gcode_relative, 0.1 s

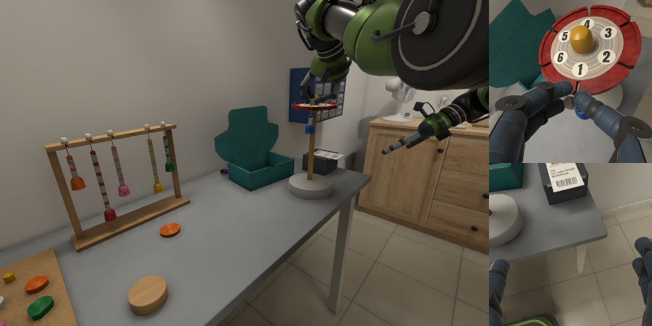R 329 -440 168, 70 -13 -70, -19 -98 0, 126, tips 0 -75 146, 12 74 147, -12 74 147. L 510 -192 337, 56 -44 -70, -81 -45 -36, 4, tips 0 12 146, 12 -6 146, -12 -13 147. Base. Camera 171 430 396, 67 -66 -35, -71 -70 -4

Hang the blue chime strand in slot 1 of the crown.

T2 G91 G1 X1.9 Y-5.2 Z-0.6 A0.0 B0.0 C0.0 S0.0
